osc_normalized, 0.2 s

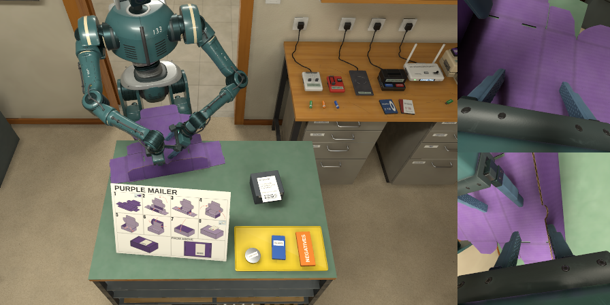R 506 -27 965, -30 1 -95, 95 0 -30, 46. L 412 23 898, -1 -66 -75, -100 2 0, 94. Base. Camera 1460 15 2269, -57 16 -81, 24 97 2

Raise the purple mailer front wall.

[-0.081, 0.001, -0.076, 0.000, 0.000, 0.000, 0.11, 0.000, 0.000, 0.000, 0.000, 0.000, 0.000, -0.70, -0.002, -0.001, 0.000]
